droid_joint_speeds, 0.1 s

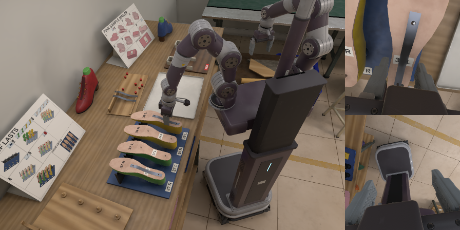R joints -11 -15 28 113 0 54 11, 321 -135 1111, 0 0 -100, 0 -100 0, 94. L joints 86 1 32 124 5 19 -31, 88 461 979, 3 7 -100, 86 -51 0, 45. Torso joints 741. Base. Camera -734 604 1946, 65 -13 -75, -25 -97 -4

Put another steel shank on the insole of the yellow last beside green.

[0.00, 0.00, 0.00, 0.00, 0.00, 0.00, 0.00, 0.00, -0.26, -0.14, -0.33, -0.09, -0.16, 0.54, 0.42, 0.52, 0.000, 0.000, 0.000, 0.00]
